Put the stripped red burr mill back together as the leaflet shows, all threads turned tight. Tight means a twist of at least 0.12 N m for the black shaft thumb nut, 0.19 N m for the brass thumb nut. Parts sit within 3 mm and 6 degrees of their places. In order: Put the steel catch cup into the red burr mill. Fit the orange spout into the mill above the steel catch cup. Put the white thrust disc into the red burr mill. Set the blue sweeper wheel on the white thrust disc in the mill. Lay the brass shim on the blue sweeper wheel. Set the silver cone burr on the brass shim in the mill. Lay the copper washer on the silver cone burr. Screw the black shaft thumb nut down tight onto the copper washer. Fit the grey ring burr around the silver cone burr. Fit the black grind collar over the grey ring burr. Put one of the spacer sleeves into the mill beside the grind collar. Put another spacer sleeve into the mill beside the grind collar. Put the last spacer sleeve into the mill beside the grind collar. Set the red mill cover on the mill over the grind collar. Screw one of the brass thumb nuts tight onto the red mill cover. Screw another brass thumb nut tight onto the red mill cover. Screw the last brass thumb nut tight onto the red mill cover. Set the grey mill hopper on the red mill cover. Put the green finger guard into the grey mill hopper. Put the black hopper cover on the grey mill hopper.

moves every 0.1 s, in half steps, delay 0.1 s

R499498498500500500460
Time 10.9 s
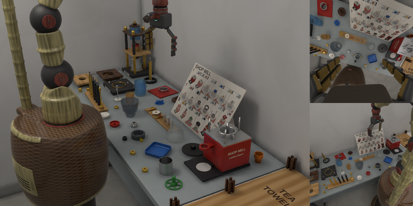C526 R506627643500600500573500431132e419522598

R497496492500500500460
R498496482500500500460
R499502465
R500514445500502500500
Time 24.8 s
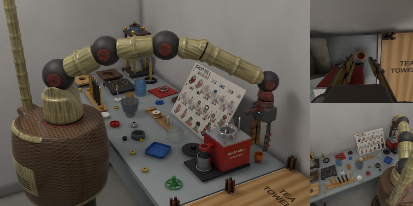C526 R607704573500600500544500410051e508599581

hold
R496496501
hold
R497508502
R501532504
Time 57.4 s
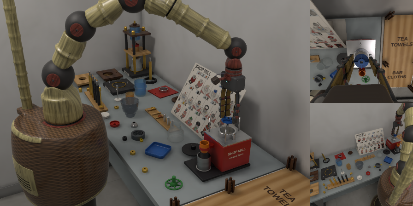C526 R574671574500600500545500411052e480555583

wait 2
R497498502
R495502503
R494506502
R496508501
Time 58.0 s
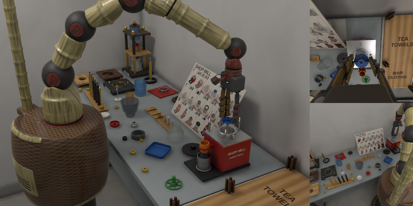C526 R573672574500600500545500411052e480555583

R497508499
R497506499
R497508499
R497508499
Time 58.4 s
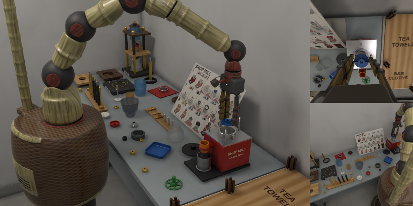C526 R573674574500600500545500411052e480556583

R497508499
R497506499
R496506501
R496506501
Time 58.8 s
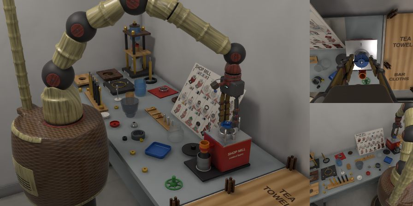C526 R573676574500600500545500411052e481557583

R497506499
R497508502
R497508502
R497508502
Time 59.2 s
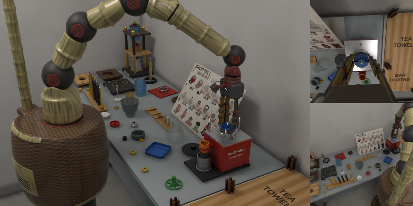C526 R573679574500600500545500411052e482558583

R496508501
R496508501
R496508501
R496506501
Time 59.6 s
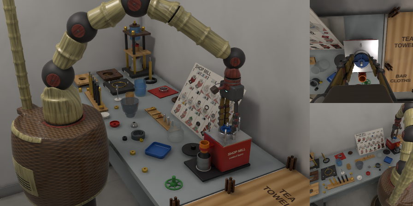C526 R573681574500600500545500411052e482559583

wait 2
R497498502
hold
R497498502500500500510
R496496501500500500505
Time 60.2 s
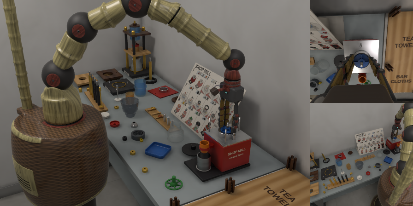C526 R573682574500600500545500411052e483559583

hold
hold
hold
hold
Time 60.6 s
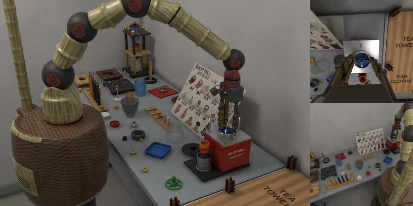C526 R573682574500600500545500411058e483559583

hold
hold
R497480502
R495462503500500500482
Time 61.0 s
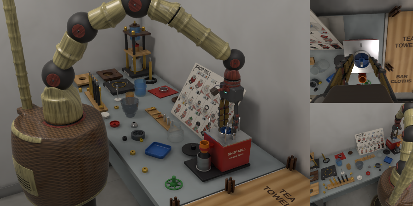C526 R573682574500600500545500411057e483559583

R490442511
R482434524
R468438547
R456452567
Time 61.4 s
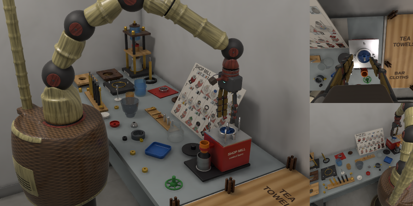C526 R571671578500600500545500411057e478554584

R446474583
R442490590
R438504595
R440510594
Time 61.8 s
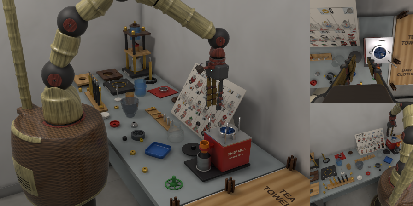C526 R560667596500600499545499411039e469546591

R439516593
R439522593
R439524593
R439526593
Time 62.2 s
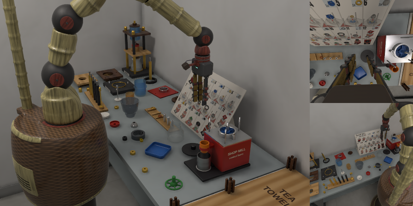C526 R548671616500600499545499411039e463543600

R440528591
R439530590
R439532590
R442532590503502501500
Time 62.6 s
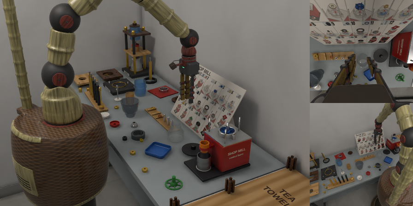C526 R535678635500600499545499411039e458543608

R441534589
R441536589
R441538589
R441540589
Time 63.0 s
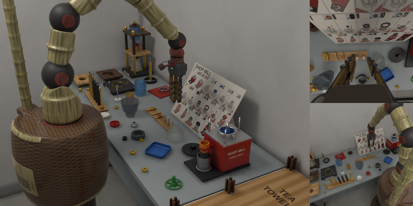C526 R524686655500600500544499410039e456545617

R443540588
R443540588
R443542588
R444542587
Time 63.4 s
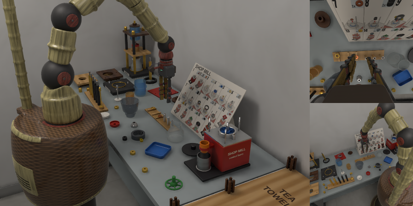C526 R512696674500600499544499410039e454549629

R446544585
R448544582
R455542570
R463536557
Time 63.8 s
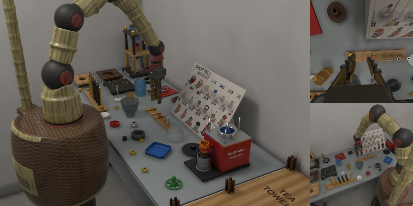C526 R502704690500600499544499410039e453556641

R476526540
R485516521
R494506506
hold
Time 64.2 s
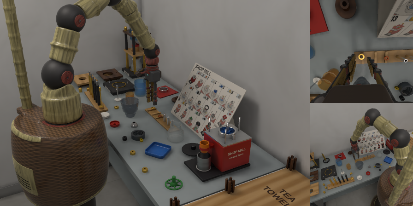C526 R496711699500600500544500410039e452561648

hold
hold
hold
R503496498
hold
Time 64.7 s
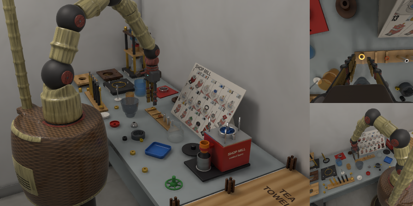C526 R496711699500600500544500410039e452561648

R502496496
hold
hold
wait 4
R501514497
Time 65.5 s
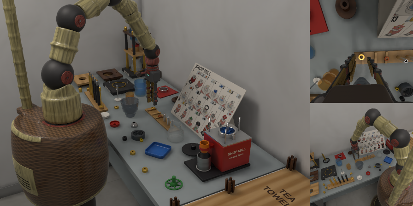C526 R496711699500600500544500410039e452561648

R499530496
R499534496
R501522497
R499512496
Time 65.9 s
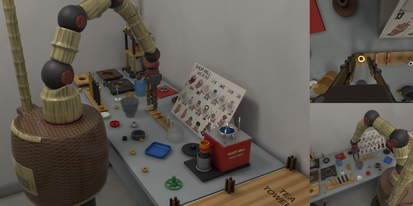C526 R496717699500600500544500410039e454564650

R499506496500500500479
R499504496
hold
hold
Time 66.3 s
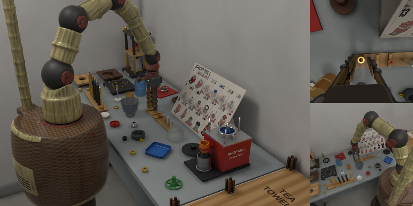C526 R496719699500600500544500410039e454566651

hold
hold
hold
hold
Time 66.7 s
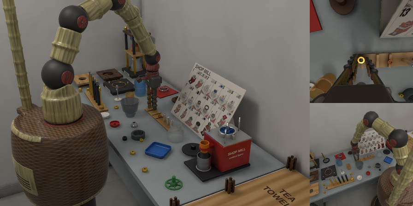C526 R496719699500600500544500410024e454566651

hold
R503484493500500500491
R507466486
R517444472
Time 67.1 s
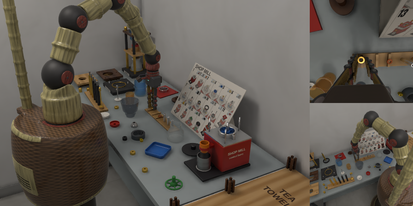C526 R496719699500600500544500410024e454566651

R525432455
R536428438
R545434426
R549440418
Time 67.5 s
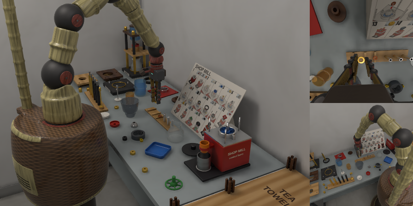C526 R503704688500600501544501410023e453557641

R552444416
R553448413
R552452411
R552454411
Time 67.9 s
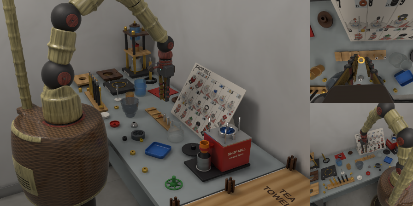C526 R512694673500600501544501410023e454549629

R553454413
R554458410
R555460409
R552462408
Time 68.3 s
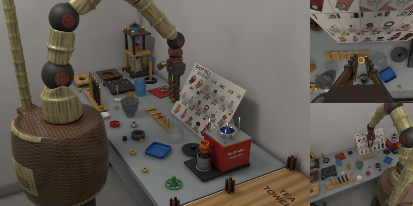C526 R525684652500600501544501410023e455545618

R554462410
R554462410
R555464409
R555468409
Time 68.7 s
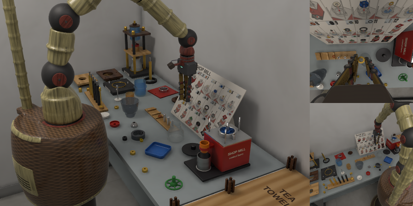C526 R536677633499600501544501410023e458543609

R552468408
R552470408
R552472408
R555474409
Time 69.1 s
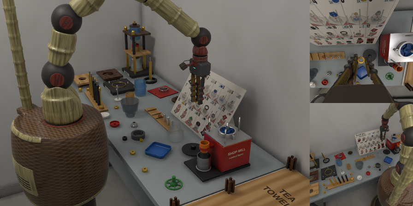C526 R547672616499600501544501410023e462543600

R555476409
R554480407
R554484407
R552492408
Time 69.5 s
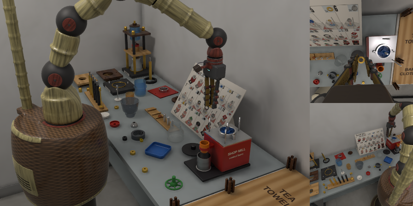C526 R560667593499600500544501410023e468546592

R551500414
R541512428
R531520444
R518520465
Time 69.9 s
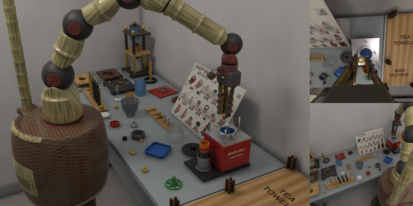C526 R571669576499600500544501410023e476552584

R508516483
hold
R497500499
hold
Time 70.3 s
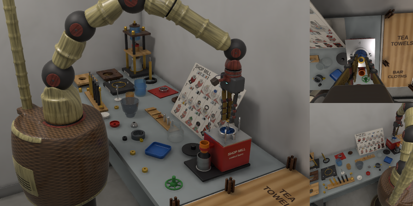C526 R573672573500600500544500410023e479555582

hold
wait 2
R494496502
R492496503
hold
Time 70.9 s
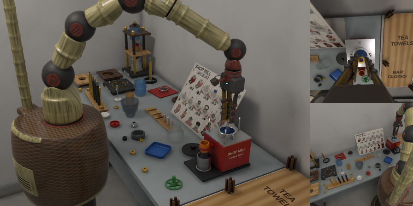C526 R573672573500600500544500410023e479555582

hold
hold
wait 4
R496498501
R496502501
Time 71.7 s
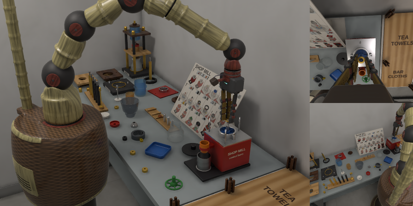C526 R572672573500600500544500410023e479555582

R497506499
R497508499
R497508499
R497508499
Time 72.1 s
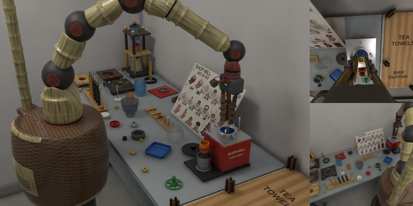C526 R572674573500600500544500410023e480556582

R497506499
R496506501
R496508501
R496510501
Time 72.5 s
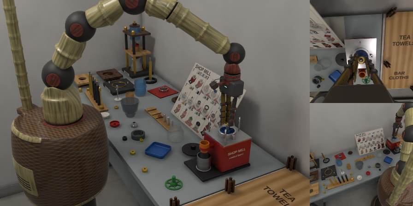C526 R572676573500600500544500410023e480557582

R497508499
R497506499
R497506499
R497508499
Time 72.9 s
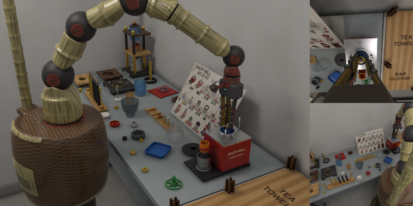C526 R572679573500600500544500410023e481558582

R497508499
R497508499501500497500
R496508501
R496504501
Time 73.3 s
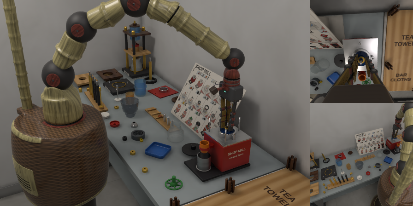C526 R572681573500600500544500410023e482559582

R497498499500500500500
hold
hold
R498496501500500500510
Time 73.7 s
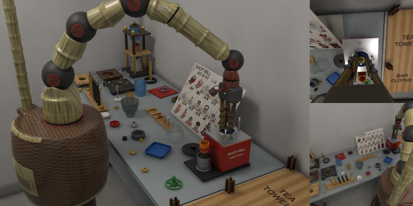C526 R572682573500600500544500410023e482559582

R498496501500500500508
hold
hold
hold
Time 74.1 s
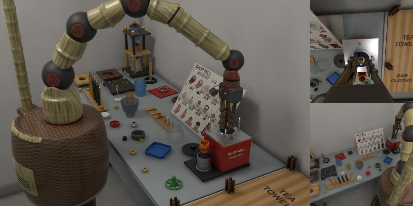C526 R572683573500600500544500410025e482559582

hold
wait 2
R496480501
R494462502500500500519
R488442508
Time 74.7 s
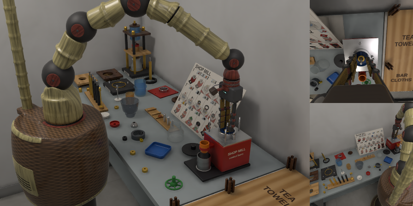C526 R572680573500600500544500410032e482559582

R477432515
R460432531
R445442543
R429460556
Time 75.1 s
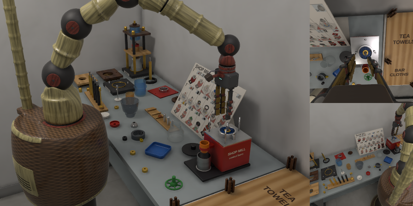C526 R567668578501600500544500410046e474551584

R422476563
R417492566
R417500566
R415508567
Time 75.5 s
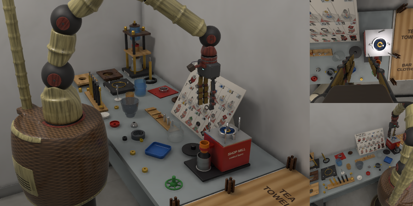C526 R550664591501600500544499410051e461541590

R415510567
R415516567
R417518566
R417522564
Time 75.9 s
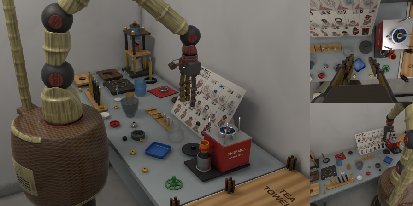C526 R533667606501600499544499410051e450536595

R420524564
R418526565
R418528565
R419532562
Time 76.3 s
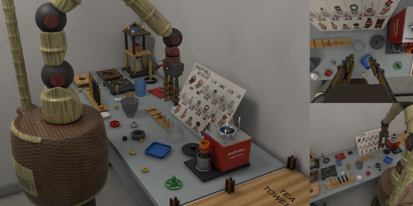C526 R516673620501600499544499410051e442534599

R422534563
R422536563
R423538562
R422542560
